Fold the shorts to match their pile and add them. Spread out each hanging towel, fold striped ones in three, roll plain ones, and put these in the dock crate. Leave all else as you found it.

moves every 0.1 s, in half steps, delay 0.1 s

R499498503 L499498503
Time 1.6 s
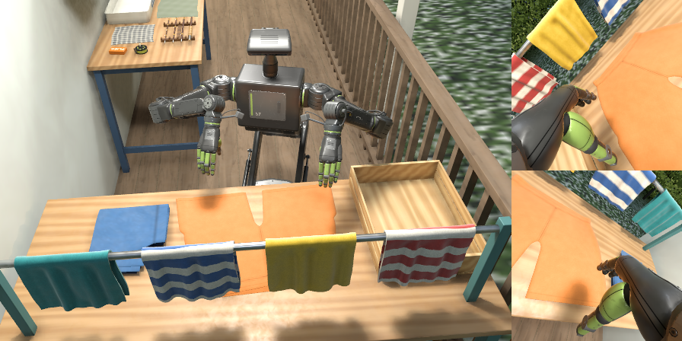C541 R455782587500600500480500402096t515488623i521606624m504606625r487607622l472604602e397761647 L554771559500600499520500598096t515512623i521394624m504394625r487393622l472396602e613765618

R499494503 L499494503
R499482503e500486500 L499482503e500486500
R501468502e500470500 L499466503e500470500
R501456502e502460499 L499454503e499462496
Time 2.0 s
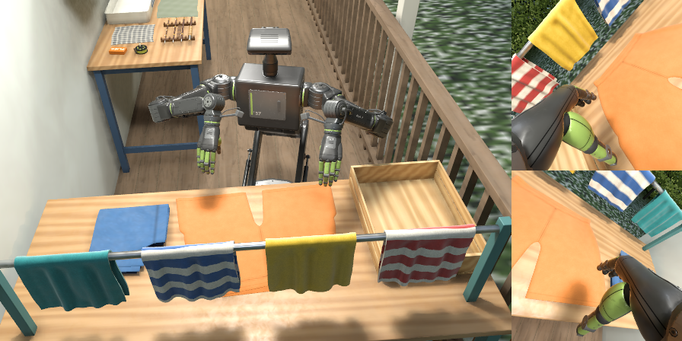C541 R455778587500600500480500402096t515488623i521606624m504606625r487607622l472604602e397758647 L554768559500600499520500598096t515512623i521394624m504394625r487393622l472396602e613761617

R499450503e502456499 L499450503e497456497
R499454503e502460499 L501454502e499458498
R499458503e500462500 L501458502e499462498
R499462503e500462500 L499460503e500462500
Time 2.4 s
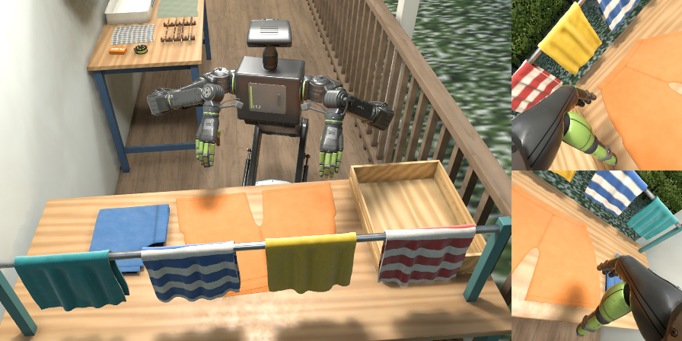C541 R455768587500600500480500402096t515488623i521606624m504606625r487607622l472604602e397749646 L554758558500600500520500598096t515512623i521394624m504394625r487393622l472396602e612752617

R499460503e500462500 L499460503e500462500
R499460503e500462500 L499460503e500462500
R499460503e500462500 L499460503e500462500
R499462503e500464500 L499460503e500462500
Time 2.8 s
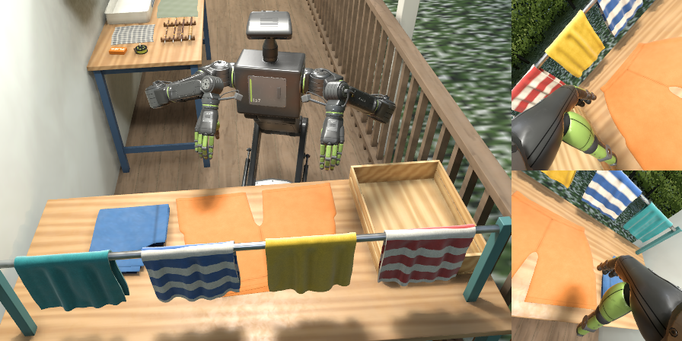C541 R455759587500600500480500402096t515488623i521606624m504606625r487607622l472604602e397740647 L554749558500600500520500598096t515512623i521394624m504394625r487393622l472396602e612744617

R499464503e500466500 L499462503e499466498
R501462502e500464500 L499462503e499464498
R501468502e500466500 L499466503e503466501
R499480503e498478501 L501480504e503476503
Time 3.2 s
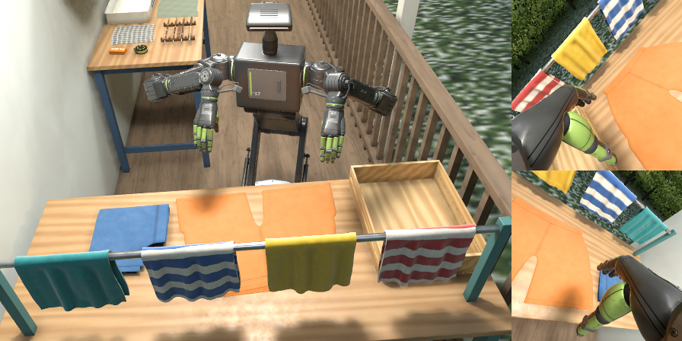C541 R455752586500600500480500402096t515488623i521606624m504606625r487607622l472604602e397732646 L554742558500600499520500598096t515512623i521394624m504394625r487393622l472396602e613736617

hold
R499498503 L499498503
hold
hold
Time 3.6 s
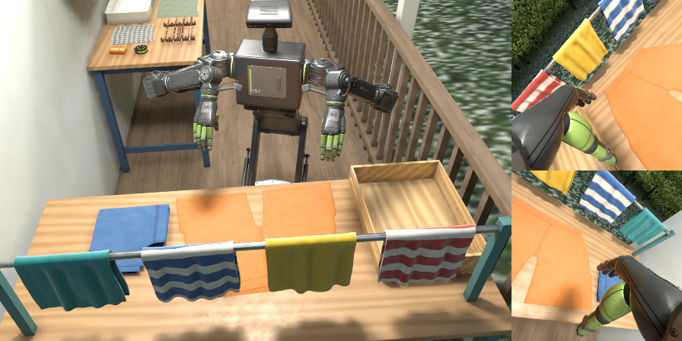C541 R455752586500600500480500402096t515488623i521606624m504606625r487607622l472604602e397732647 L554742558500600500520500598096t515512623i521394624m504394625r487393622l472396602e613735618

hold
B503501497
B511505487
B523510474
B535515461
